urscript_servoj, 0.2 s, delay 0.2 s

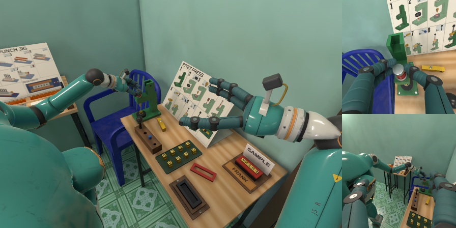R joints 52 38 12 100 -52 92 -128, 400 -148 453, -22 97 -7, 97 23 3, 126, tips 0 -75 146, 12 74 147, -12 74 147. L joints 26 48 1 114 35 -67 93, 575 354 194, 81 -7 -58, -26 -93 -26, 17, tips 0 18 146, 12 -13 146, -12 -19 147. Torso joints 469. Base. Camera 130 -312 670, 56 54 -63, 70 -72 0
servoj([0.9124, 0.6703, 0.2105, 1.7526, -0.9032, 1.6105, -2.2387]) # right
rq_move(0) # right
set_thumb([0.000, -0.075, 0.146]) # right
set_index([0.012, 0.074, 0.147]) # right
set_middle([-0.012, 0.074, 0.147]) # right
servoj([0.4479, 0.8382, 0.0155, 1.9932, 0.6173, -1.1729, 1.6245]) # left
rq_move(220) # left
set_thumb([0.000, 0.018, 0.146]) # left
set_index([0.012, -0.013, 0.146]) # left
set_middle([-0.012, -0.019, 0.147]) # left
set_torso([0.469])
set_base([0.000, 0.000, 0.0000])

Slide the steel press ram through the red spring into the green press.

servoj([0.4421, 0.8441, 0.0236, 2.0090, 0.6226, -1.1831, 1.6295]) # left
rq_move(206) # left
set_thumb([0.000, 0.022, 0.146]) # left
set_index([0.012, -0.017, 0.146]) # left
set_middle([-0.012, -0.023, 0.147]) # left
set_base([0.000, 0.000, -0.0001])
